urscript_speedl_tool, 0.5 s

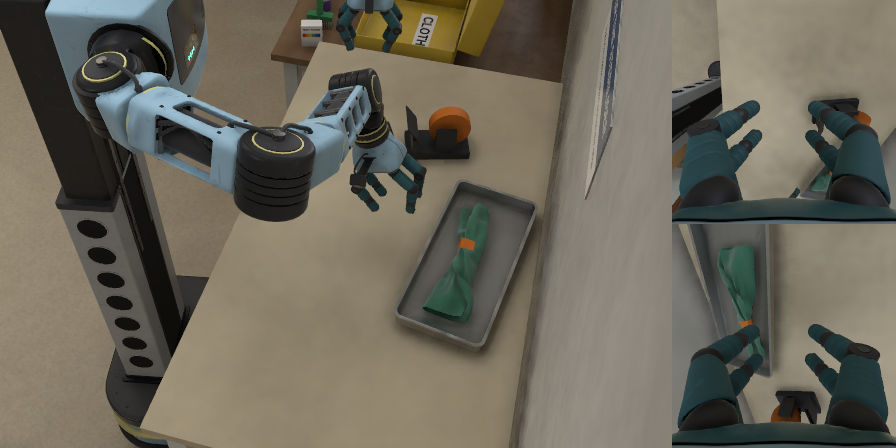R 97 1018 896, 32 94 -13, -87 34 35, 50, tips 19 -33 131, 19 33 131, -19 33 131, -19 -33 131. L 59 944 1228, 0 100 0, 100 0 -8, 49, tips 19 33 131, 19 -33 131, -19 -34 131, -19 33 131. Base. Camera 1145, 0 77 64, 100 0 0

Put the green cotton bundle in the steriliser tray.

halt
